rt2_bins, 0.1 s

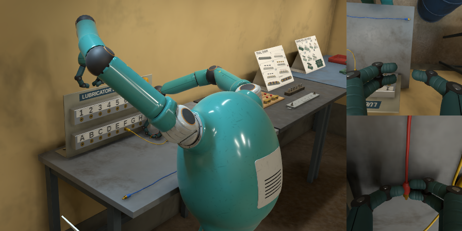R 543 -192 -1, -5 22 -97, -97 -25 -1, 6, tips 0 -8 128, 12 15 127, -12 14 130. L 436 268 387, -13 1 -99, 1 100 1, 24, tips 0 22 129, 12 -20 130, -12 -20 130. Base. Camera -756 1201 861, 60 -72 -36, -75 -65 5

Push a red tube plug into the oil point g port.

0 128 128 128 128 128 128 255 128 128 128 128 128 128 128 128 128 128 128 128 128 128 128 207 128 128 128 128 128 128 128 128 128 128 128 128
